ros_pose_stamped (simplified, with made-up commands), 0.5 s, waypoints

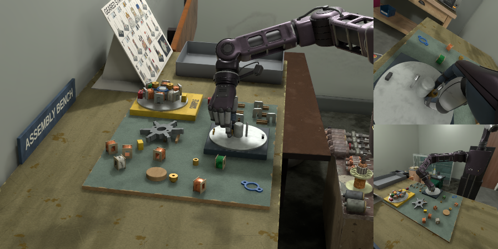R 434 -280 46, -19 4 -98, 13 99 2, 10, tips 14 24 104, 13 56 106, 6 37 55, -9 35 49, -18 35 45. Base. Camera 245 1136 734, 19 -88 -43, -97 -22 3
pose: {position: {x: 0.4342, y: -0.2805, z: 0.0462}, orientation: {x: -0.062, y: -0.993, z: -0.016, w: 0.096}}
gripper: {position: 0.0101}
thumb: {thumb_x: 0.0135, thumb_y: 0.0240, thumb_z: 0.1043}
index: {index_x: 0.0130, index_y: 0.0563, index_z: 0.1057}
middle: {middle_x: 0.0056, middle_y: 0.0371, middle_z: 0.0553}
ring: {ring_x: -0.0087, ring_y: 0.0355, ring_z: 0.0495}
little: {little_x: -0.0182, little_y: 0.0348, little_z: 0.0449}
base: {forward: 0.0000, left: 0.0000, turn_left: 0.000}

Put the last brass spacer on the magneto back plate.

pose: {position: {x: 0.4352, y: -0.2784, z: 0.0704}, orientation: {x: -0.062, y: -0.993, z: -0.016, w: 0.096}}
gripper: {position: 0.0147}
thumb: {thumb_x: 0.0118, thumb_y: 0.0205, thumb_z: 0.1043}
index: {index_x: 0.0128, index_y: 0.0568, index_z: 0.1056}
middle: {middle_x: 0.0057, middle_y: 0.0361, middle_z: 0.0620}
ring: {ring_x: -0.0086, ring_y: 0.0339, ring_z: 0.0556}
little: {little_x: -0.0178, little_y: 0.0330, little_z: 0.0504}
base: {forward: 0.0000, left: -0.0002, turn_left: 0.000}
